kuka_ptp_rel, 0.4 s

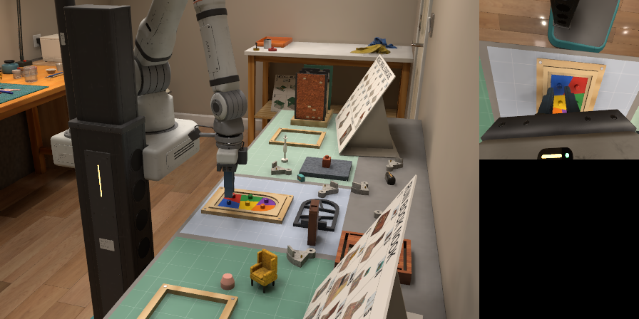R joints 119 31 133 0 17 136, -124 -329 48, 0 0 -100, 97 26 0, 21. Torso joints 499. Base. Camera -1211 -774 580, 87 33 -36, 36 -93 0

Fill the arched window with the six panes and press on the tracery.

PTP_REL {A1 -1.08, A2 -2.30, A3 -3.74, A4 0.35, A5 6.21, A6 -25.28}
GRIP(17.6)
